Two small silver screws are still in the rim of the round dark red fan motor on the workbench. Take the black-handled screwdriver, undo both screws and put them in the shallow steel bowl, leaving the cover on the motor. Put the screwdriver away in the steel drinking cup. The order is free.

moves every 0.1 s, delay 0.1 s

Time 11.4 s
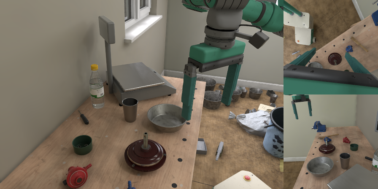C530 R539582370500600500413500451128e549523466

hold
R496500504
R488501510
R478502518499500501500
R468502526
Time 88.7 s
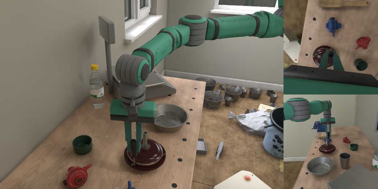C530 R491631385500600500400500505017e546554465

R500499500
hold
hold
R500497501500503500500
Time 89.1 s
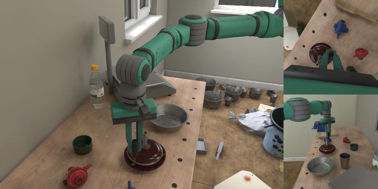C530 R491631385500600500402500479017e546554465

R500495500500509500500
R499496500500526500500
R499498500500543500500
R499499500500552500500
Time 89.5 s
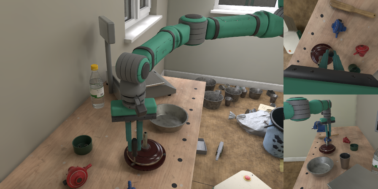C530 R491630385500600500400500496017e546553465

R499499500500553501500
R499500500500553501500
R499500501500554500500
R499500502500554500500
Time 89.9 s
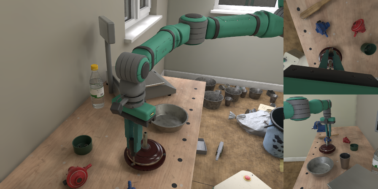C530 R491630385500600500426500567017e546553465

R499499502500554500500
R499499502500554500500
R500500501500554500500
R500500501501553500500e500503500
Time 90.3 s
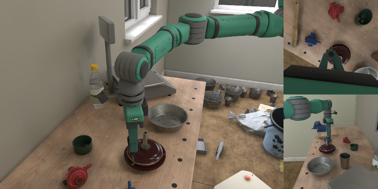C530 R490630386500600500496500600017e546553466

R500499502501553500500
R501500502500554500500
R501500502500554500500
R501501501500554500500
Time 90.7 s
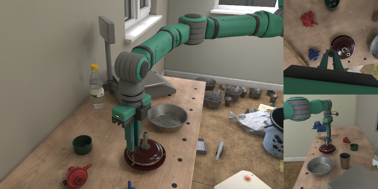C530 R490630387500600500568500573017e545553466

R501501501501550500500
R501501501500532500500
R501501500500512500500
R501501499
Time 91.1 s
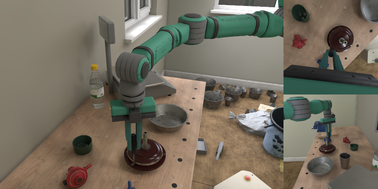C530 R491630387500600500599500515017e545553467

hold
R501500499
R501500499500496500500
R500500500500478500500
